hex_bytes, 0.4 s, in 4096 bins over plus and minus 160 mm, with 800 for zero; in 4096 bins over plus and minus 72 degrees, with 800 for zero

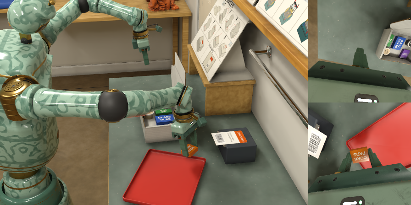R 103 861 1172, 15 98 -9, -60 2 -80, 48. L -54 750 1681, 15 99 1, 14 -1 -99, 0. Base. Camera 933, -1 50 87, 100 3 0

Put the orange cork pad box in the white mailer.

41B71162A8367F26C0AC0800800800800800800FFF800800800
